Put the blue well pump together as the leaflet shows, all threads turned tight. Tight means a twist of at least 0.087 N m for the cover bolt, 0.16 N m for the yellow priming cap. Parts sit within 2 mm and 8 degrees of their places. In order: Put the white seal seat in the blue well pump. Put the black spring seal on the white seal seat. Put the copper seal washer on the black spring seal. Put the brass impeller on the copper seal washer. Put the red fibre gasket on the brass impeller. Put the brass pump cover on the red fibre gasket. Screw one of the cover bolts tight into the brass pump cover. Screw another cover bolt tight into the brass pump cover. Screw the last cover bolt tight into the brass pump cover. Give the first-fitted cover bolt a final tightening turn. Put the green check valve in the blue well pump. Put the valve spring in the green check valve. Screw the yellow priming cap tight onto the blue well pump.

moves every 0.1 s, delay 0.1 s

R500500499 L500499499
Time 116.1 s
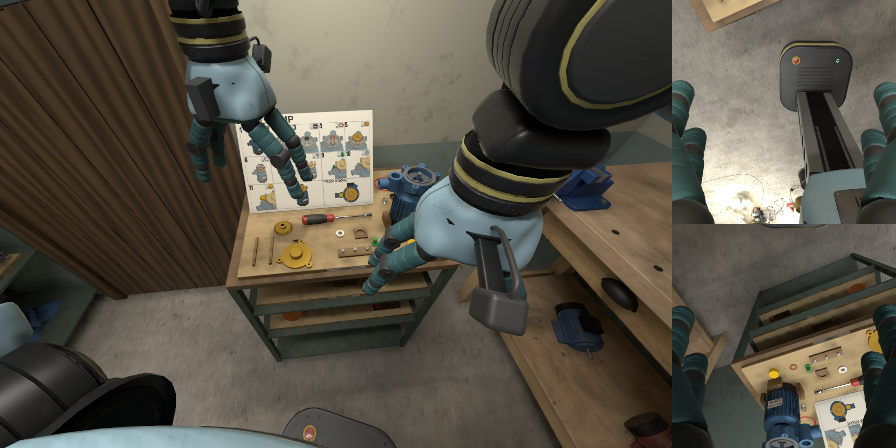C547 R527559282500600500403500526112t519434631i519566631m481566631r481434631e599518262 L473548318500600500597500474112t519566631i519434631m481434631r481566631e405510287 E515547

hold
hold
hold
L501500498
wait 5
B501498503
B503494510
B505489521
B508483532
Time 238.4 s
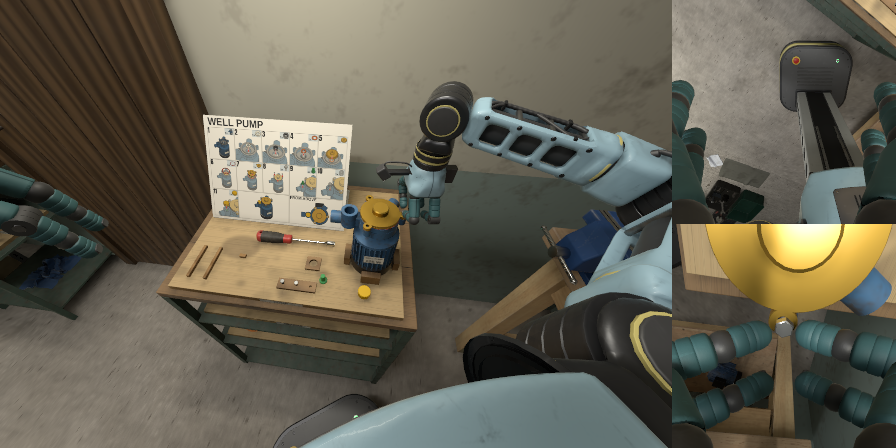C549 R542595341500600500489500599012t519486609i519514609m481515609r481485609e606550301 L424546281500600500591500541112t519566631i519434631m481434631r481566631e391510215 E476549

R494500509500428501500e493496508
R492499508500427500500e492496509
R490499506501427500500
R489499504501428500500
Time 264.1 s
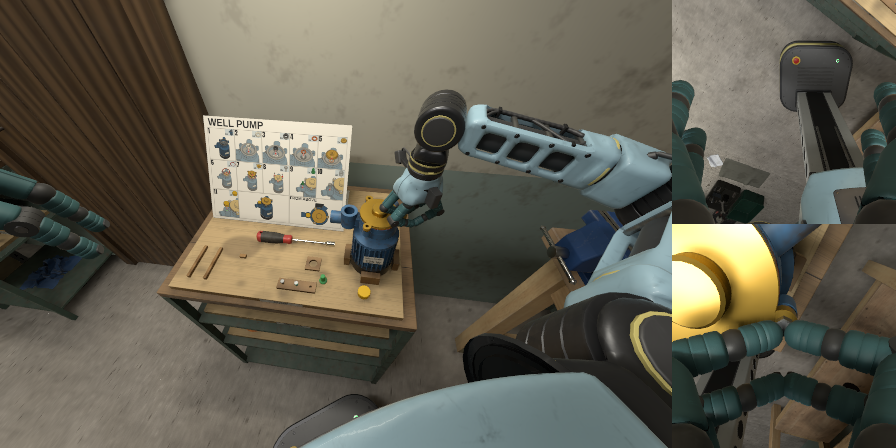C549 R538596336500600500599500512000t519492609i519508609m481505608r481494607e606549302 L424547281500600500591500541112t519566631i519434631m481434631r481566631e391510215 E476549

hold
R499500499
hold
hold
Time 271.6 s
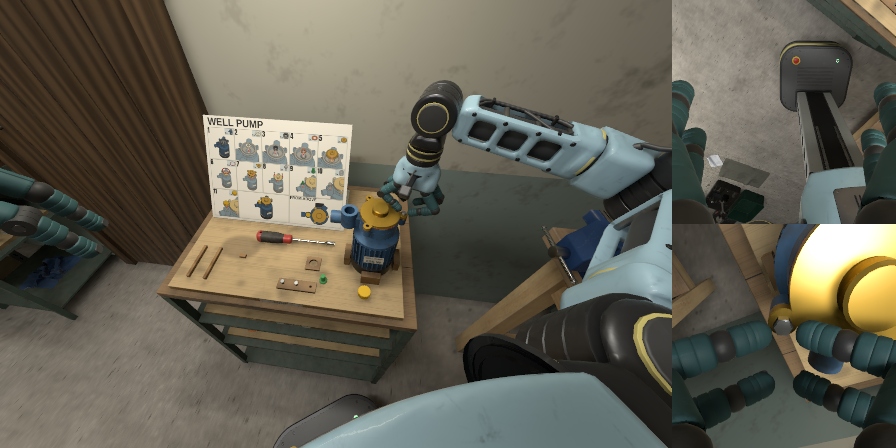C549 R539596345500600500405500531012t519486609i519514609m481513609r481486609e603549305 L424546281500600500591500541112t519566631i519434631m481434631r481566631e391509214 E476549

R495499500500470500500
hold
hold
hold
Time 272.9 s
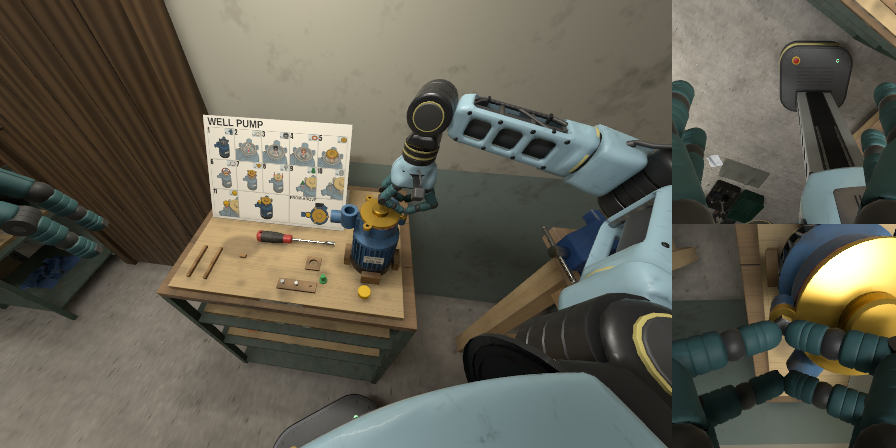C549 R539596345500600500405500530001t519491609i519508609m481507609r481493609e604549304 L424546281500600500591500541112t519566631i519434631m481434631r481566631e391509215 E476549

R509500491501572500500m500497498r500503498
R507500490501573500500t500504498i500495497m500497498r500503498
R505500488500573500500m500496498r500504498
R503500488500573500500i500494496m500496497
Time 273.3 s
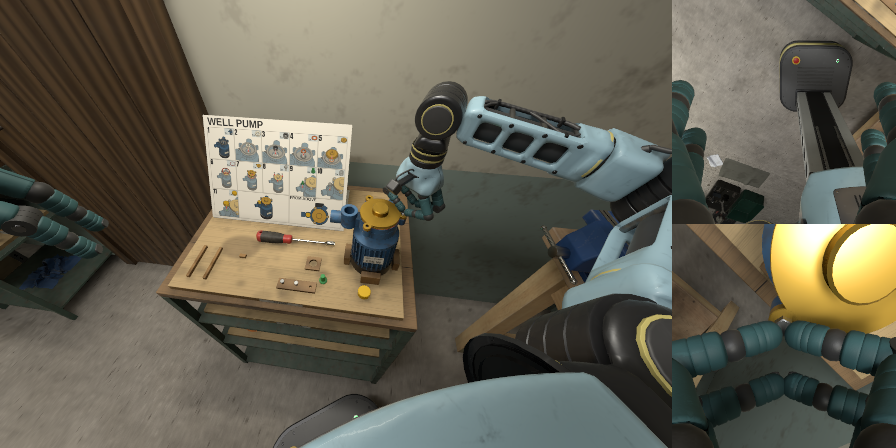C549 R541596343500600500452500588001t519492609i519508609m481506608r481494608e606549302 L424546281500600500591500541112t519566631i519434631m481434631r481566631e391509215 E476549

R501500487500573500500t500505497m500495497r500505497
R499500487500573500500i500493495
R496500488500573500500i500492495m500494496r500506496
R494500489500573500500
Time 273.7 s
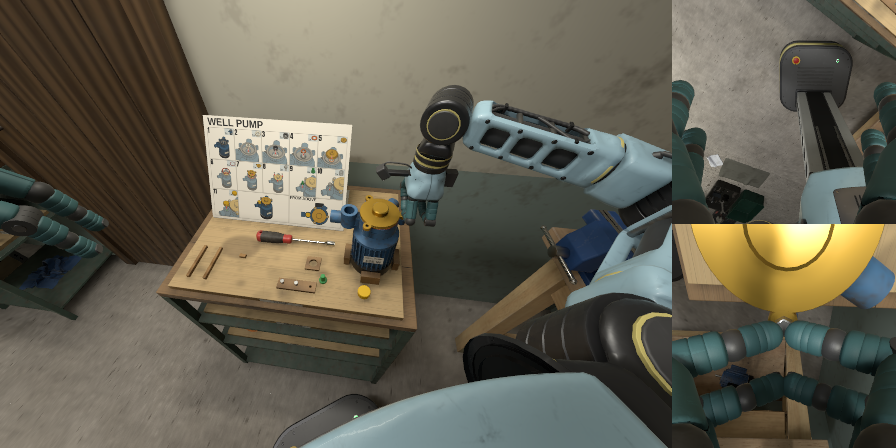C549 R542596339500600501528500596000t519492609i519508609m481506608r481494608e607550300 L424546281500600500591500541112t519566631i519434631m481434631r481566631e391509215 E476549

R492500490500573500500t500506496i500491493m500493495r500507495
R490500492500573500500e496497504
R489500494499573500500e495495505
R489500496500570500500
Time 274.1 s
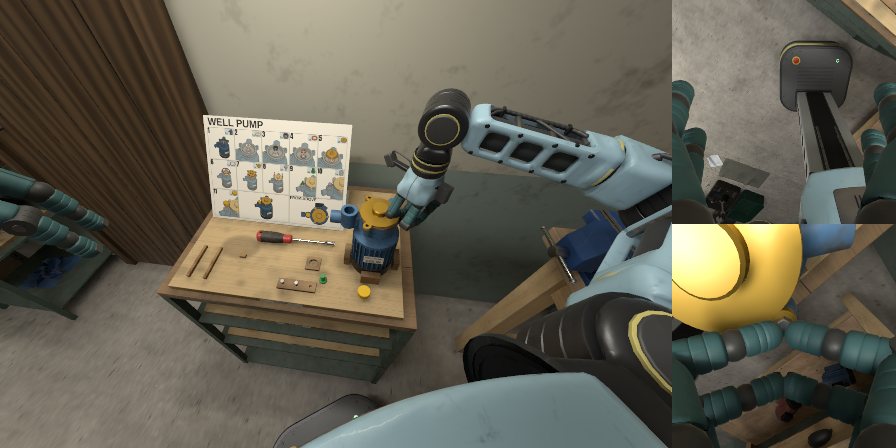C549 R539596336500600501588500548000t519492609i519508609m481505607r481494607e606550301 L424546281500600500591500541112t519566631i519434631m481434631r481566631e391509215 E476549

R491500498500552500500
R495500499
hold
hold
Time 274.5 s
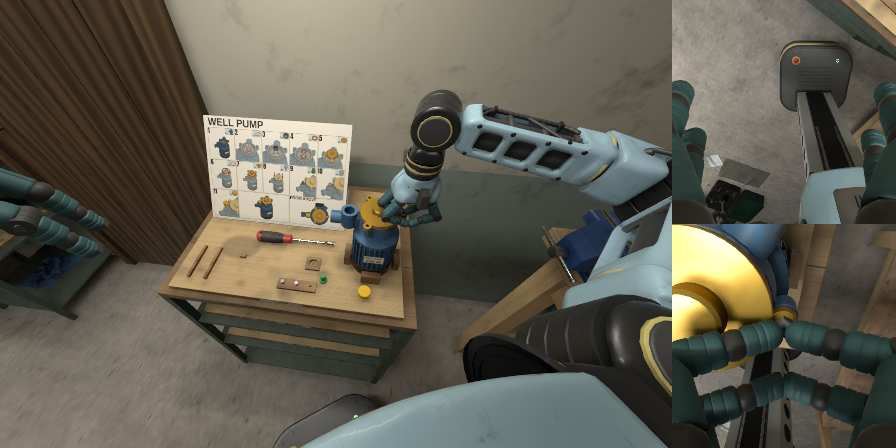C549 R537596336500600500600500497000t519492609i519508609m481505607r481494607e605549303 L424546281500600500591500541112t519566631i519434631m481434631r481566631e391509215 E476549

hold
R500500499
Rt500505497i500493494m500495496r500505496
Rt500502499i500497498m500498499r500502499
R501500499500495500500t500499500i500501500m500501500r500499500
R504500499500477500500t500496500i500503500m500503500r500497500
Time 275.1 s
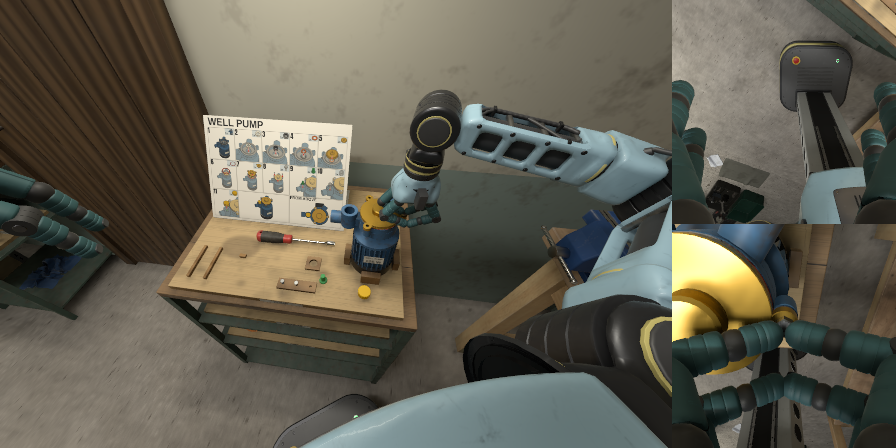C549 R537596336500600500600500495001t519492609i519509609m481506608r481494608e605549302 L424546281500600500591500541112t519566631i519434631m481434631r481566631e391509215 E476549

R507500500500456500500t500494500i500506500m500505500r500495500
R510500502500440500500i500506500m500506500r500494500
R510499504500432500500i500503500m500505501r500495501
R510499505500429500500
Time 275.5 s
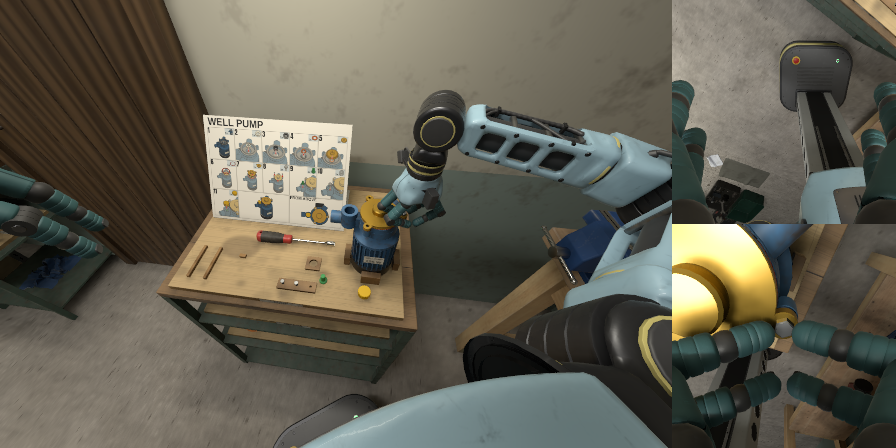C549 R539596336500600500592500539011t519486609i519514609m481511608r481488608e607549301 L424546281500600500591500541112t519566631i519434631m481434631r481566631e391509214 E476549

R508499507500428500500
R506500509500427500500
R504500510500427499500m500501500
R502499510500427499500
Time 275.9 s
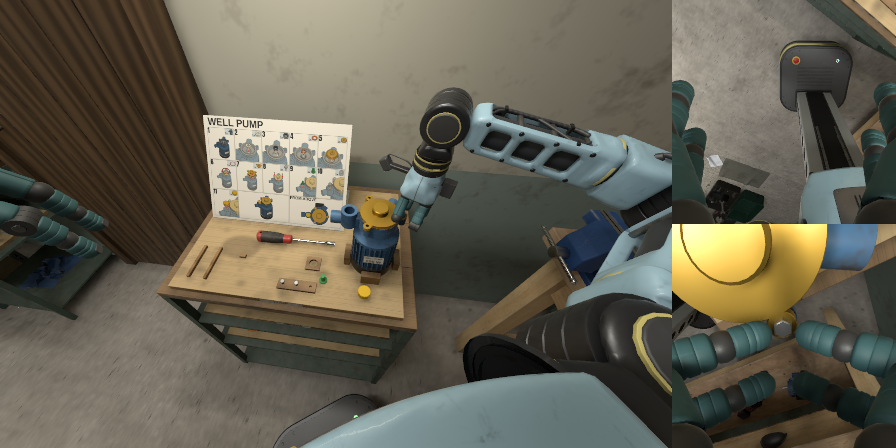C549 R541596339500600500539500592012t519486609i519514609m481513609r481487609e607550300 L424546281500600500591500541112t519566631i519434631m481434631r481566631e391509215 E476549

R500499510500428500500e495497506 Le500500500
R498499510500428500500
R496499510500428500500
R494500509500427500500
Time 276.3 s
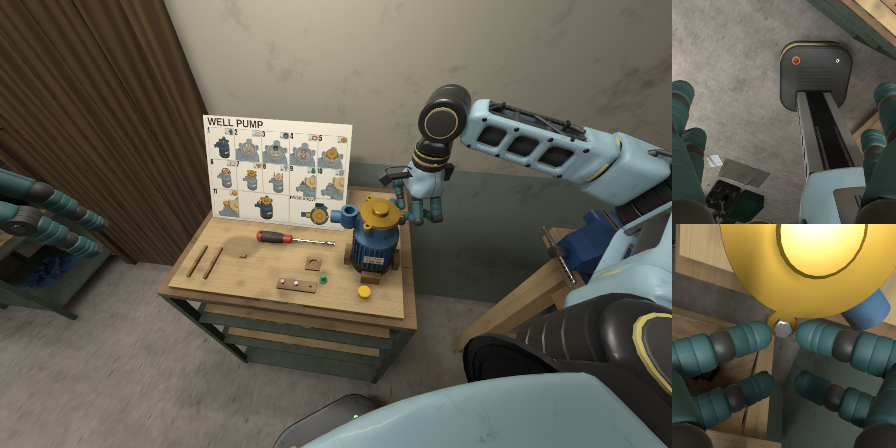C549 R541596342500600500463500593012t519486609i519514609m481514609r481487609e606549302 L424546281500600500591500541112t519566631i519434631m481434631r481566631e391509214 E476549

R492500507500427500500
R490500505500427500500
R490499503500431500500
R492499502501450500500
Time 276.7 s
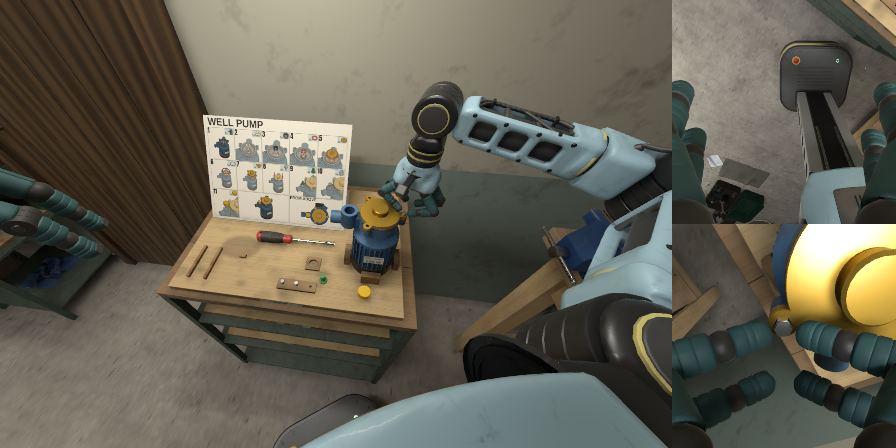C549 R539596344500600500412500548012t519486609i519514609m481514609r481487609e604549304 L424546281500600500591500541112t519566631i519434631m481434631r481566631e391509214 E476549

R495499500501471500500
hold
R499500499500495500500
Ri500500501
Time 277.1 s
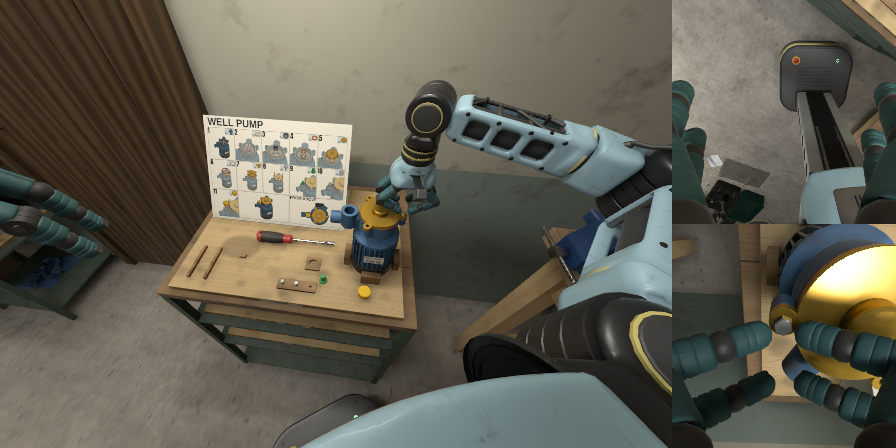C549 R537596345500600500400500506012t519486609i519514609m481514609r481487609e602550306 L424546281500600500591500541112t519566631i519434631m481434631r481566631e391509214 E476549

hold
hold
Rt500505500i500495500m500495500r500505500
R500500499500499500500e499496500
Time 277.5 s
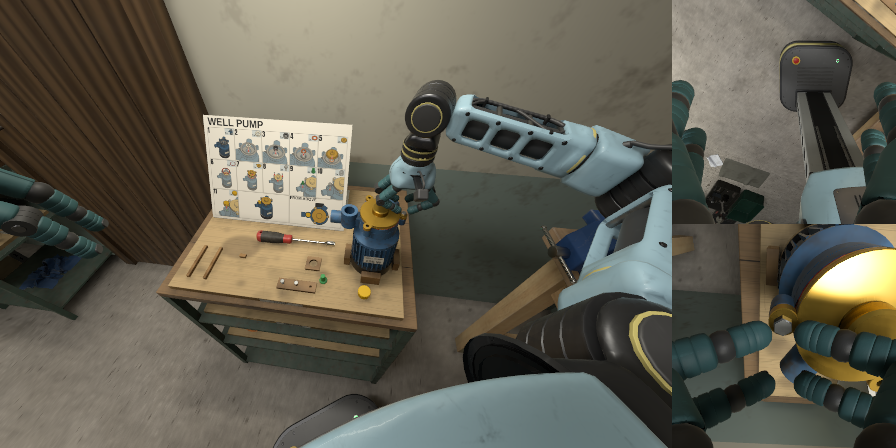C549 R537596345500600500400500505009t519487609i519513609m481513609r481487609e602550306 L424546281500600500591500541112t519566631i519434631m481434631r481566631e391509214 E476549

Rt500505500i500495500m500495500r500505500
R501499498500503500500t500505500i500495500m500495500r500505500
R504499498500524500500t500499500i500500501m500495500r500505500
R508500496500548500500t500500499i500499500m500500499r500500499
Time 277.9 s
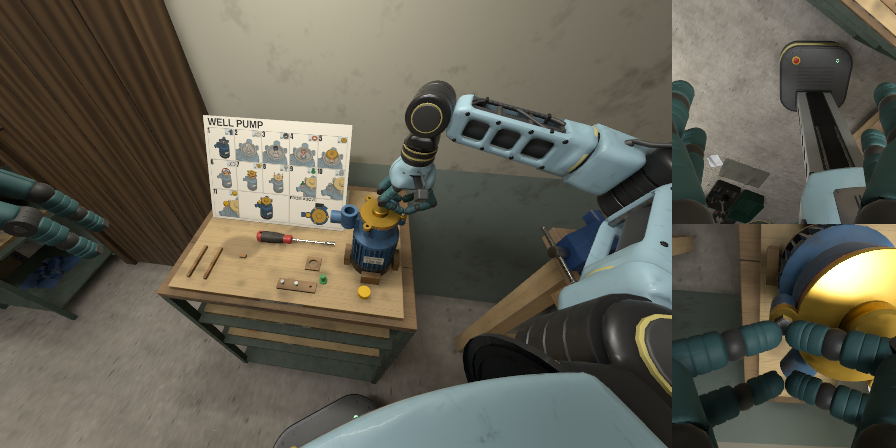C549 R538596345500600500401500510001t519491609i519509609m481507609r481493609e603549305 L424546281500600500591500541112t519566631i519434631m481434631r481566631e391509214 E476549

R510500494500567500500t500503498i500496497m500498497r500502497
R511500492501576500500
R509500490500579500500
R507500488500581499500i500495496m500497498r500503498
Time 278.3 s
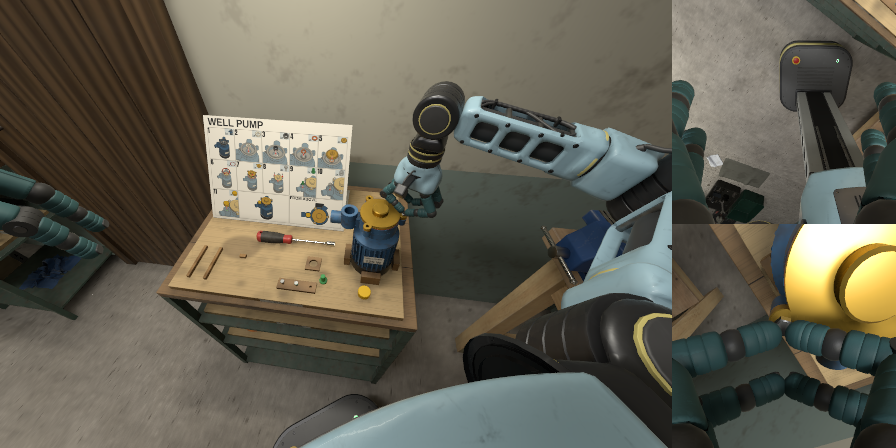C549 R540596344500600500426500568001t519491609i519509609m481507607r481494607e604549303 L424546281500600500591500541112t519566631i519434631m481434631r481566631e391509214 E476549

R505500487500581500500t500503498i500494496
R502500486500582500500t500504497m500496498r500504498
R499500486500582500500i500493495
R496500487500578500500t500505497i500492494m500495497r500505497
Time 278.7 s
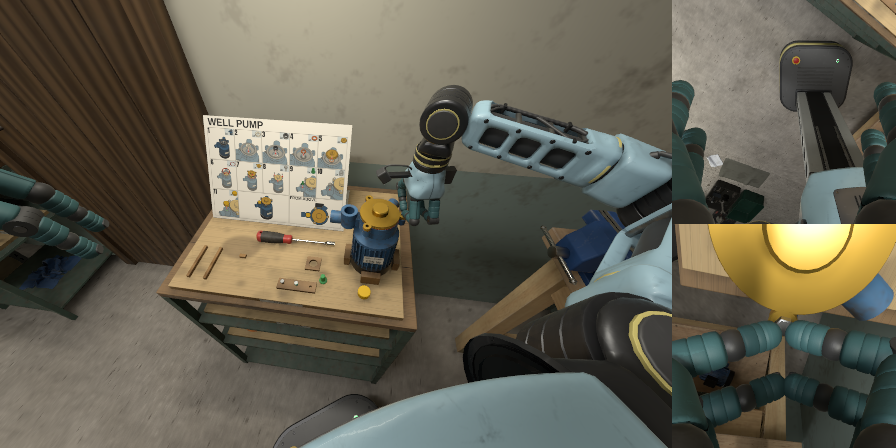C549 R542596340500600500516500599001t519491609i519509609m481506607r481494607e607550300 L424546281500600500591500541112t519566631i519434631m481434631r481566631e391509215 E476549

R496500490500557500500
R497500494500533500500
Rt500506496i500491493m500494496r500506496
hold
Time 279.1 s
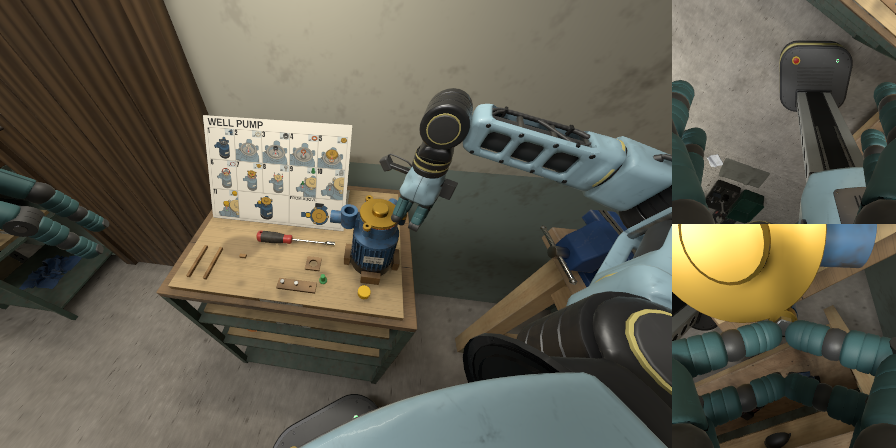C549 R541596338500600500560500580001t519491609i519509609m481506607r481494607e607550300 L424546281500600500591500541112t519566631i519434631m481434631r481566631e391509215 E476549

R500500499
hold
Rt500505497i500492495m500495497r500505497
Rt500502499i500497498m500498499r500502499
Rt500499500i500501500m500501500r500499500
Rt500496500i500504500m500503500r500497500
Rt500494500i500506500m500505499r500495499
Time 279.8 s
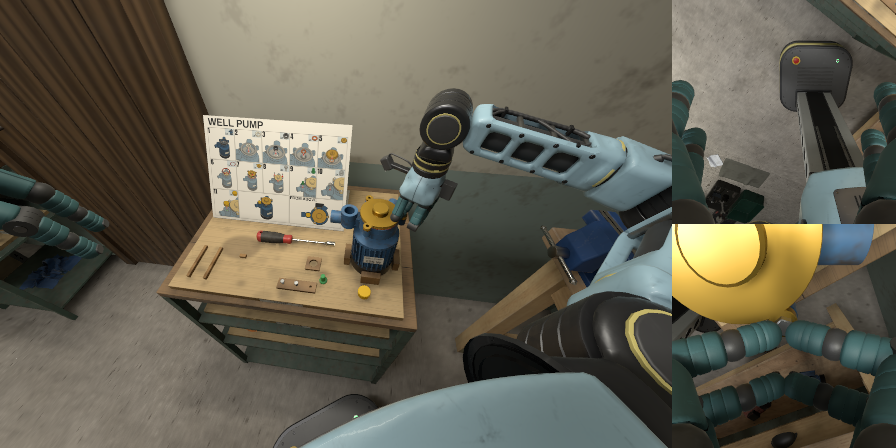C549 R541596338500600500561500579003t519490609i519510609m481508608r481493608e607550300 L424546281500600500591500541112t519566631i519434631m481434631r481566631e391509215 E476549

Ri500506500m500506500r500494500
Ri500503500m500505501r500494501
hold
Rm500502501
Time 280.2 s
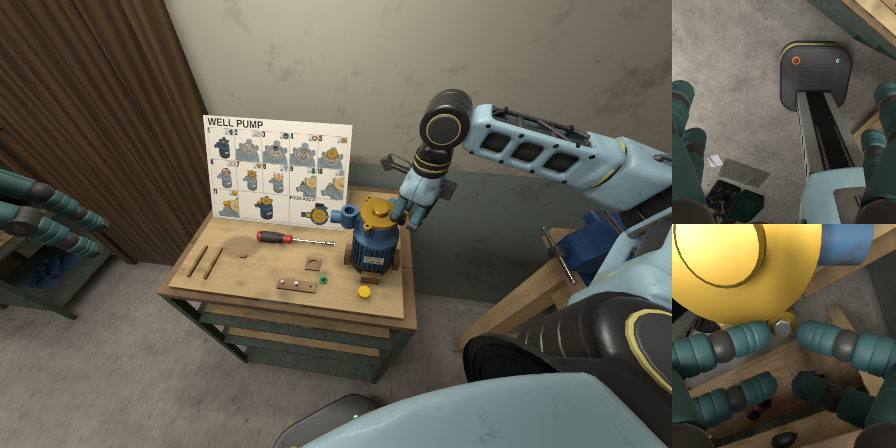C549 R541596337500600500561500579013t519485609i519515609m481513608r481486608e607550300 L424546281500600500591500541112t519566631i519434631m481434631r481566631e391509215 E476549

Rr500499501
R500498499
R500491499
R498482498
R491478495
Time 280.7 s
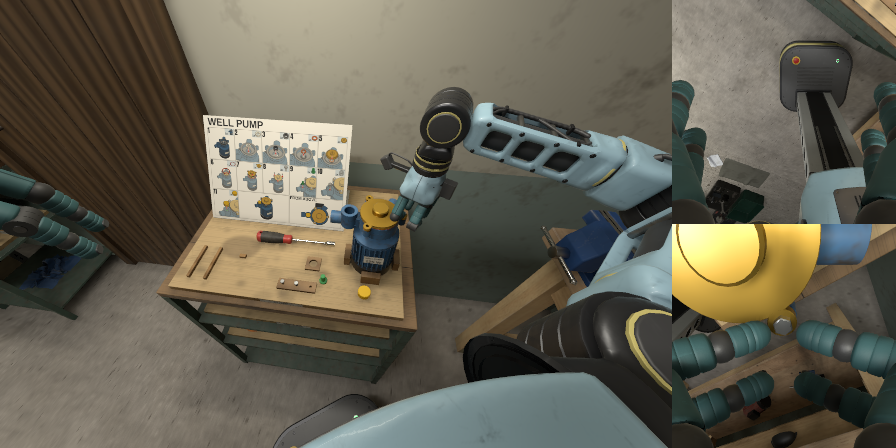C549 R541594337500600500561500579013t519485609i519515609m481514609r481486609e607550300 L424546281500600500591500541112t519566631i519434631m481434631r481566631e391509214 E476549

R481477492500499500500
R465481487500493499500
R451485482500488500500
R442492479500482500500
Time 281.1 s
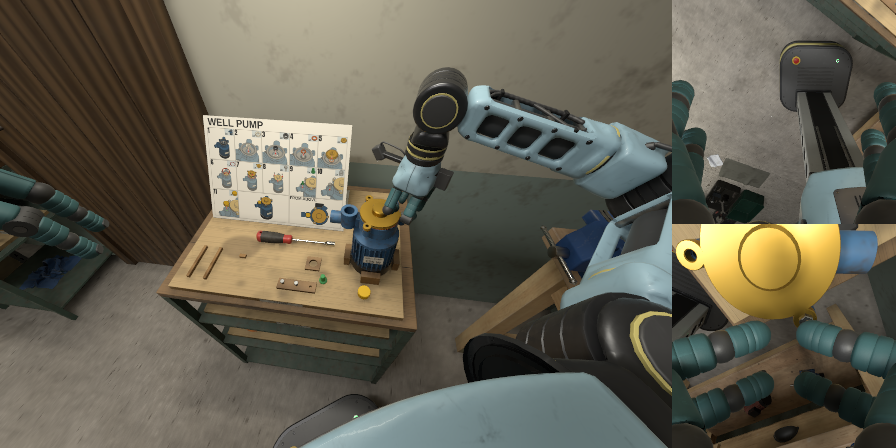C549 R532588335500600501557499582013t519485609i519515609m481514609r481486609e601548307 L424546281500600500591500541112t519566631i519434631m481434631r481566631e391509215 E476549

R438498477500479500500
R440505478500477500500e454494533
R442511479500476500500
R446517482499476501500
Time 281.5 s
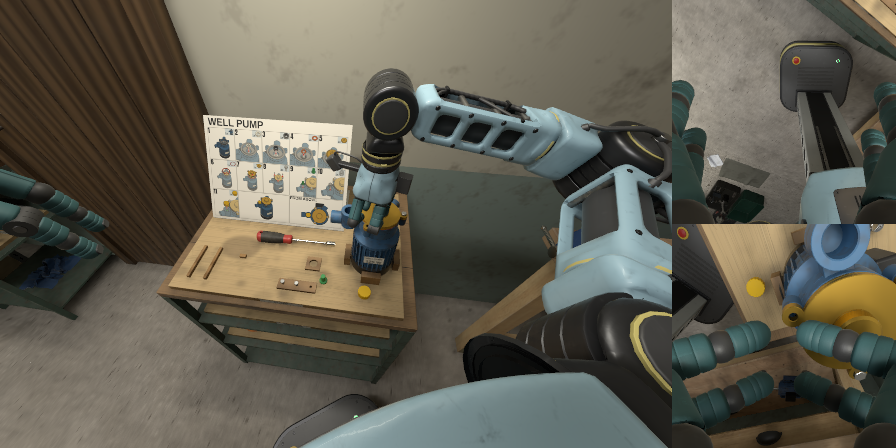C549 R514589328501600501536499593013t519485609i519515609m481514609r481486609e588547317 L424546281500600500591500541112t519566631i519434631m481434631r481566631e391509214 E476549

R449523484499476501500
R452528487499475501500
R455532490500475501500
R458537492500475501500
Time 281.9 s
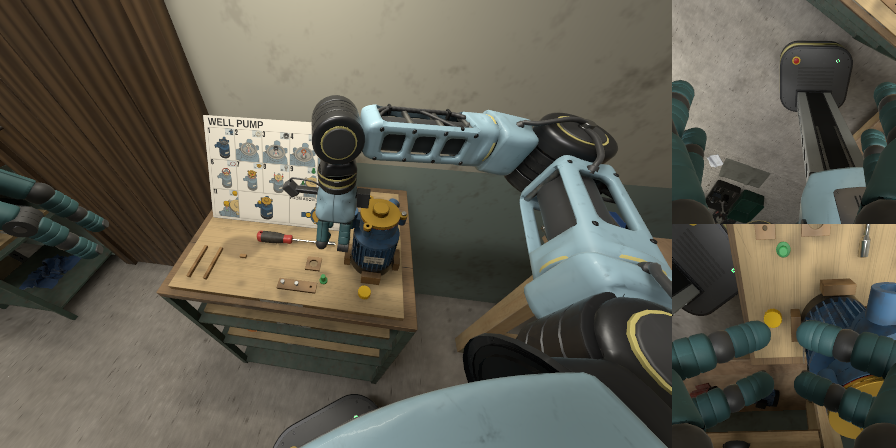C549 R498596324501600500511500599013t519485609i519515609m481514609r481486609e573549324 L424546281500600500591500541112t519566631i519434631m481434631r481566631e391509214 E476549

R461542495500476501500
R465548498500476501500
R468554500500476501500e468521504
R474559502501477501500e474522502
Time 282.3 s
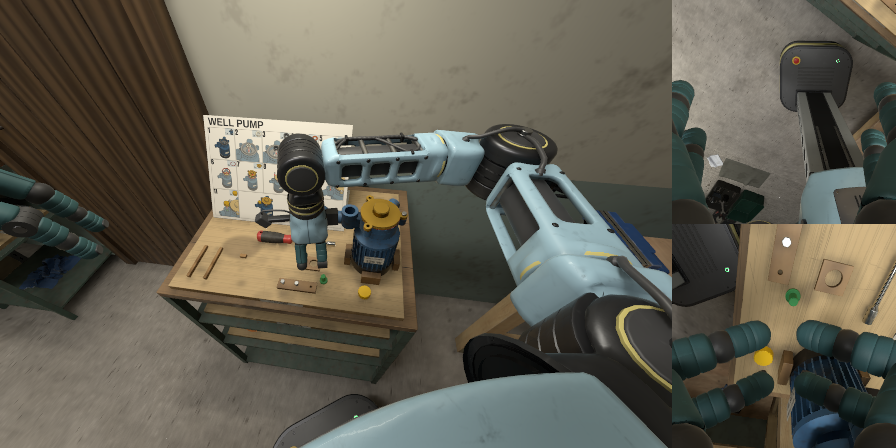C549 R486610323501600499485501599013t519485609i519515609m481514609r481486609e562555326 L424546281500600500591500541112t519566631i519434631m481434631r481566631e391509214 E476549

R479561503501478501500e478524500
R487555503501483501500e485522499
R493544503501488501500
R498529502501493501500
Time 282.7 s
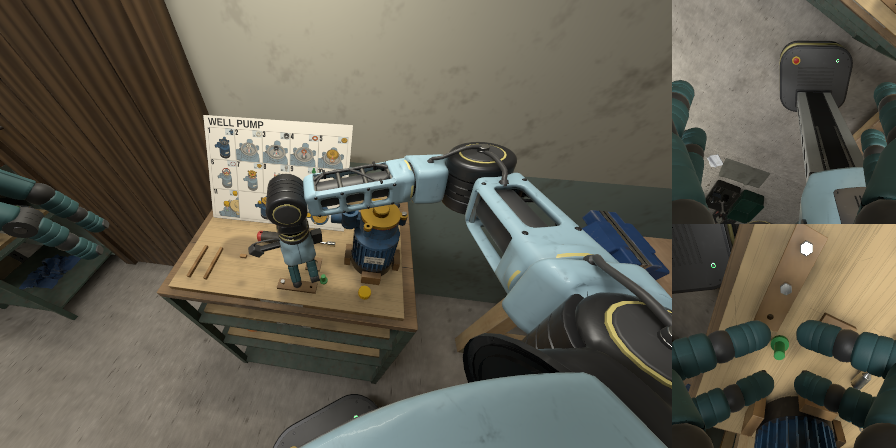C549 R480628324501600500466501594013t519485609i519515609m481514609r481486609e556561326 L424546281500600500591500541112t519566631i519434631m481434631r481566631e391509214 E476549

hold
hold
hold
hold
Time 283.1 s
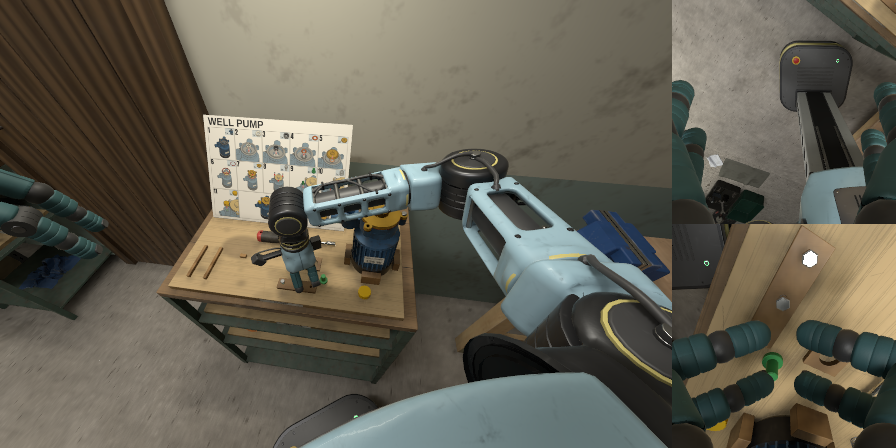C549 R480631324501600500463500593013t519485609i519515609m481514609r481486609e555563326 L424546281500600500591500541112t519566631i519434631m481434631r481566631e391509214 E476549

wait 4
R501500500
hold
hold
R502510499m500501500r500499500
R502519499
R502526499
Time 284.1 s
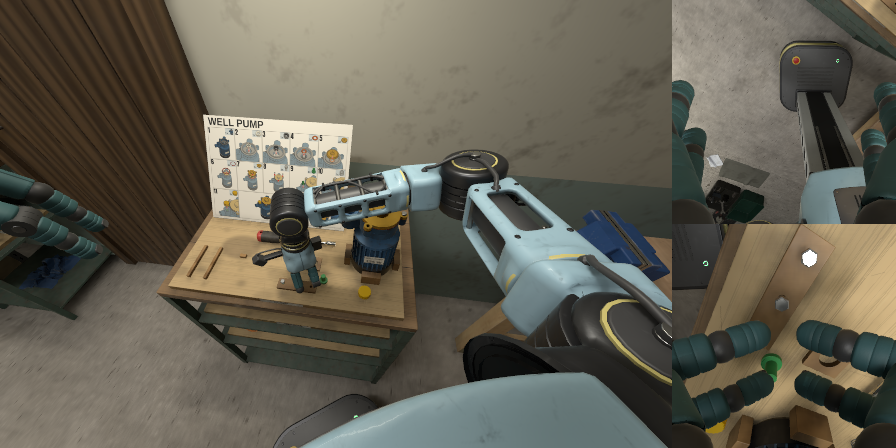C549 R480634324500600500463500593013t519485609i519515609m481515609r481485609e555564326 L424546281500600500591500541112t519566631i519434631m481434631r481566631e391509214 E476549

R502526499
R502519499500501501500
hold
R501504499
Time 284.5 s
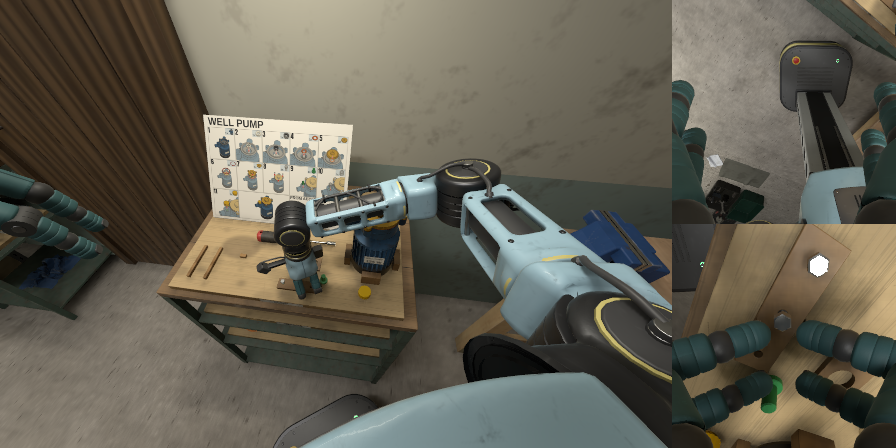C549 R481641324500600500463500593013t519485609i519515609m481515609r481485609e555567325 L424546281500600500591500541112t519566631i519434631m481434631r481566631e391509214 E476549

R500501499500500500500
hold
hold
Rt500505500i500495500m500495500r500505500
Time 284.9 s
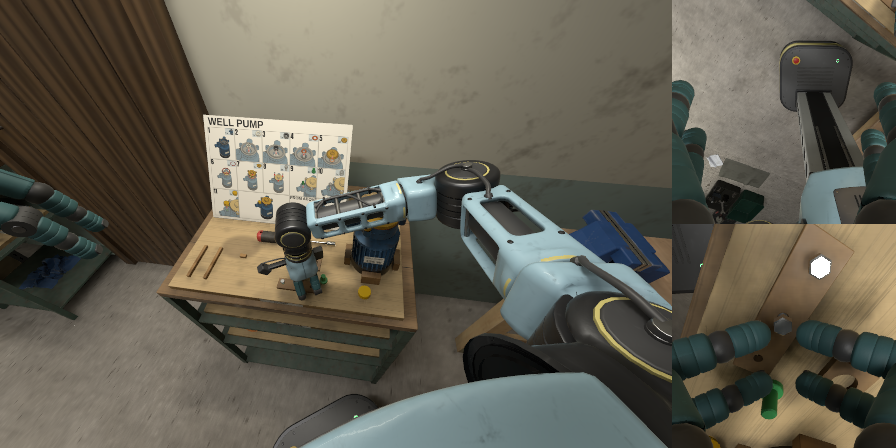C549 R481641324500600500463500593013t519485609i519515609m481515609r481485609e555567325 L424546281500600500591500541112t519566631i519434631m481434631r481566631e391509214 E476549

hold
Rt500505500i500495500m500495500r500505500
Rt500505500i500495500m500495500r500505500
Rt500501500i500499500m500495500r500505500
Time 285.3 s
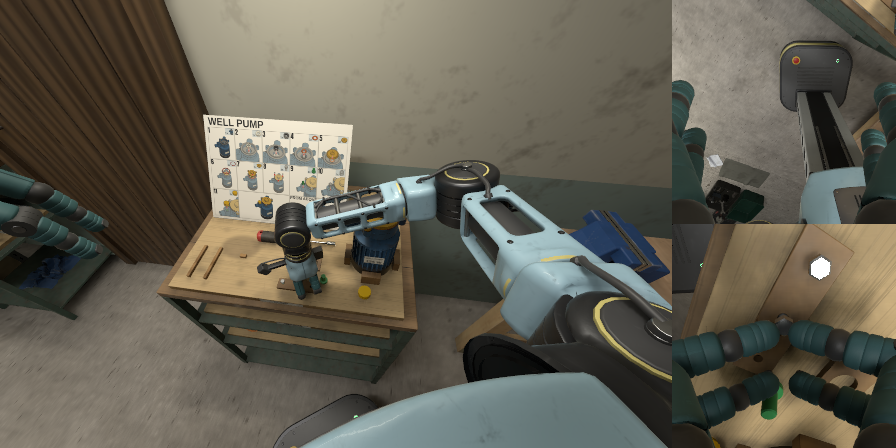C549 R481641324500600500463500593002t519491609i519509609m481509609r481490609e555567325 L424546281500600500591500541112t519566631i519434631m481434631r481566631e391509214 E476549

R501500500t500499500i500501500m500495500r500505500
R501501500t500501499i500498499m500500499r500501499
Rt500503498i500495497m500498497r500503497
hold
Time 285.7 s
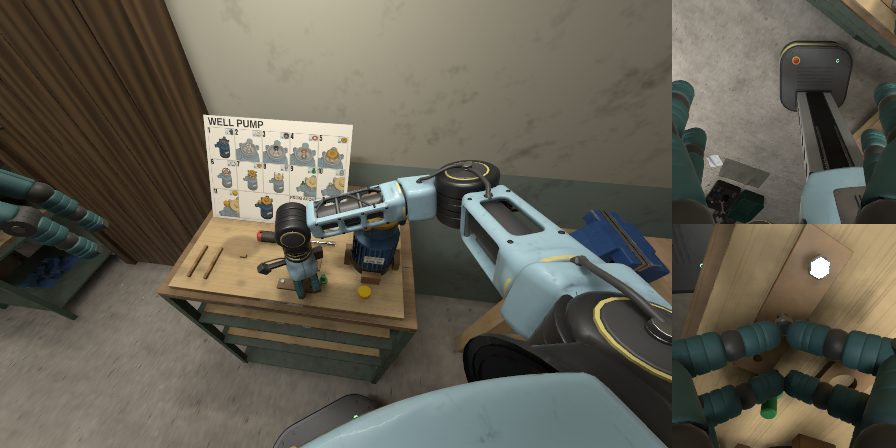C549 R481641324500600500463500593001t519492609i519508609m481507608r481493609e555567325 L424546281500600500591500541112t519566631i519434631m481434631r481566631e391509214 E476549

R501501499i500496498
Rm500498499
hold
hold
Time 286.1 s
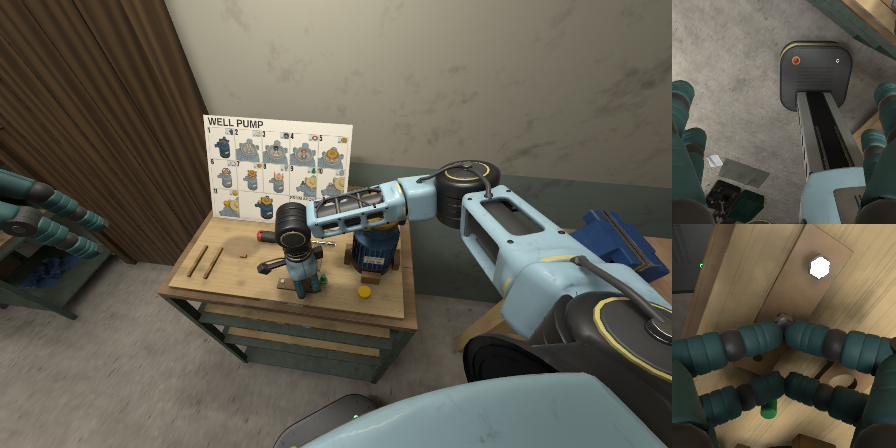C549 R481641324500600500463500593001t519492608i519508609m481507608r481494608e555567325 L424546281500600500591500541112t519566631i519434631m481434631r481566631e391509214 E476549

R501487499
R501472499500498500500
R502456500500488500500
R504447501500476500500
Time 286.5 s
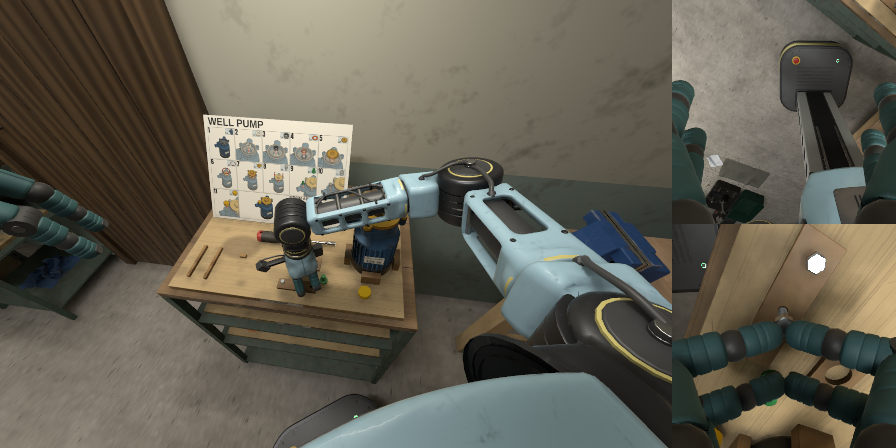C549 R481635324500600500461500592000t519492608i519509609m481507608r481494608e556565326 L424546281500600500591500541112t519566631i519434631m481434631r481566631e391509214 E476549

R505446501500463500500t500504498i500494496m500496498r500503497
R507450502500454500500e507475502
R508455503500449499500i500493495m500495497r500505497e507475502
R509459503500447499500t500505496i500492494r500505496 Le500500501
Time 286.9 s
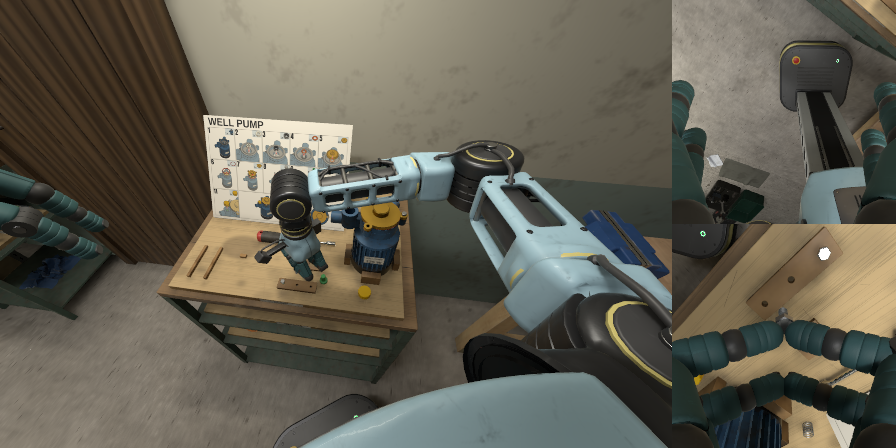C549 R482619325499600500425499566000t519492609i519509609m481506607r481494608e559557327 L424547281500600500591500541112t519566631i519434631m481434631r481566631e391510214 E476549

R510462504500447499500
R510463504499446499500
R511466505499446499500
R513468506500446499500
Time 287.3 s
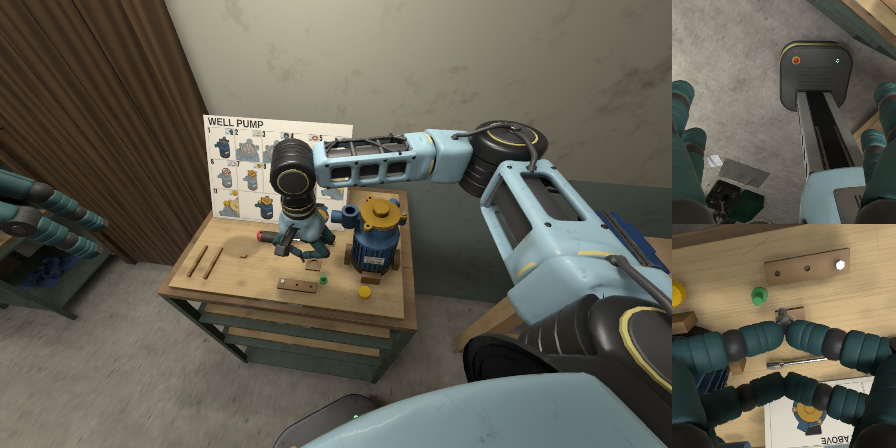C549 R485607327500600500401500515000t519492609i519509609m481506607r481494607e562551327 L424546281500600500591500541112t519566631i519434631m481434631r481566631e391509214 E476549

R514470507500446500500
R515471508500446500500
R516473509500446500500
R517474510500445500500
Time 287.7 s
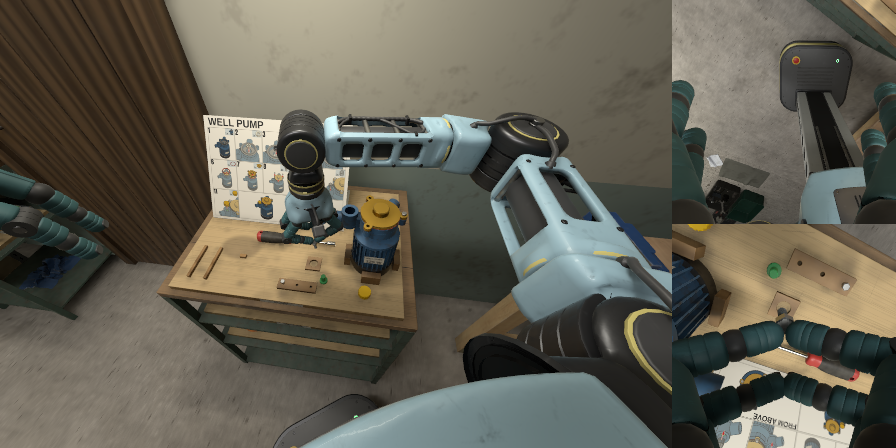C549 R490598329500600500409500458000t519492608i519509609m481506607r481494607e566548326 L424546281500600500591500541112t519566631i519434631m481434631r481566631e391509214 E476549

R519476511500445499500
R520477513500446499500
R522480515500446499500e514495496
R524482516500446500500e516495495
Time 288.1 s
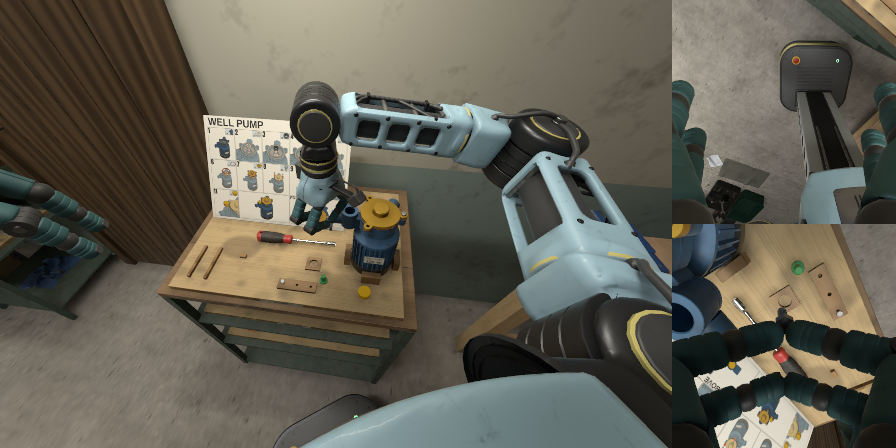C549 R495591333500600500448500415000t519492608i519509609m481506607r481494607e571547325 L424546281500600500591500541112t519566631i519434631m481434631r481566631e391509214 E476549

R526485518500446500500e518496494
R527487519500446500500t500505497i500491493m500495496r500506496e518499494
R529490521500446500500e519500493
R531494523500445500500e518501493
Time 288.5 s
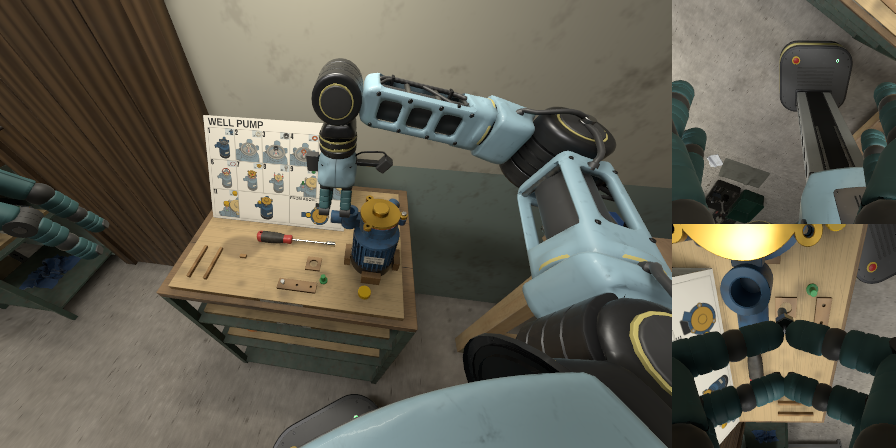C549 R503587340499600500503500400000t519492609i519509609m481506607r481494607e577546323 L424546281500600500591500541112t519566631i519434631m481434631r481566631e391510214 E476549

R533499525501446500500e519502492
R533502526501449500500
R529507522501459500500
R524509518501471499500
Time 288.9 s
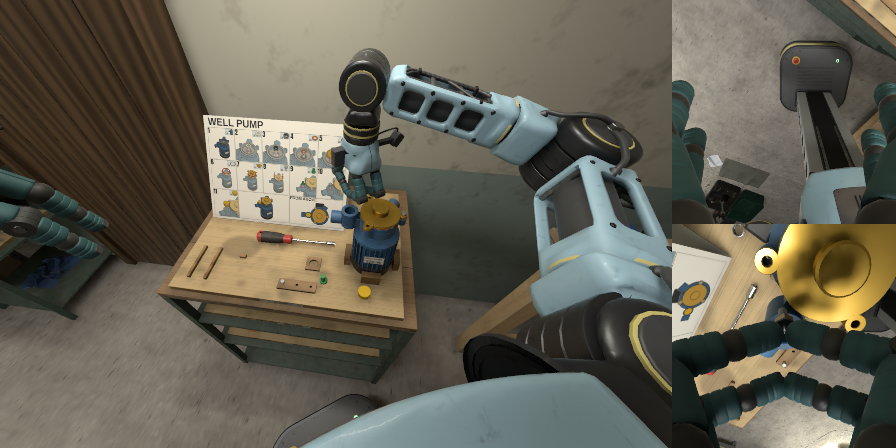C549 R513587348499600500555500416000t519492609i519509609m481506607r481494607e583547320 L424546281500600500591500541112t519566631i519434631m481434631r481566631e391509214 E476549

R515507511501483499500
R508504505
hold
R501500499500499500500
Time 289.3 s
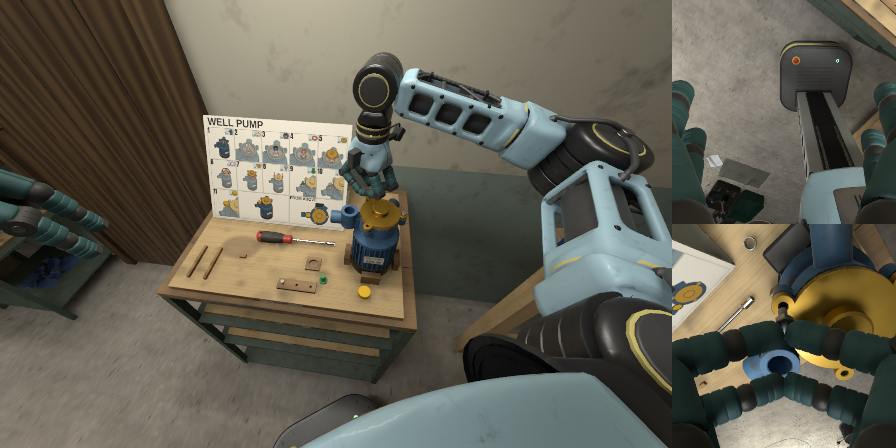C549 R517589351500600500567500425000t519492609i519509609m481506607r481494607e585548319 L424546281500600500591500541112t519566631i519434631m481434631r481566631e391509214 E476549

R500500499
hold
R500500499
R500502498
R499504498
R499505498
